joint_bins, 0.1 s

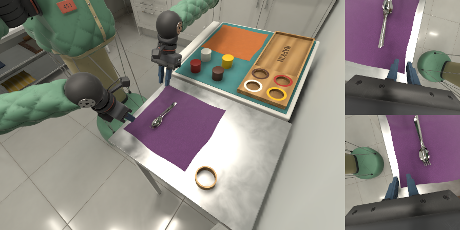R joints 76 58 -82 119 -87 74 -36, 657 -199 53, -4 34 -94, 100 8 -1, 22. L joints 74 40 -80 121 -99 76 -6, 638 9 55, 3 -34 -94, -100 -9 0, 22. Torso joints 634. Camera 1054 -334 532, -46 39 -80, 74 66 -10

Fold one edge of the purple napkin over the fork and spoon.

125 127 127 128 124 125 126 51 125 128 126 127 125 126 127 50 128
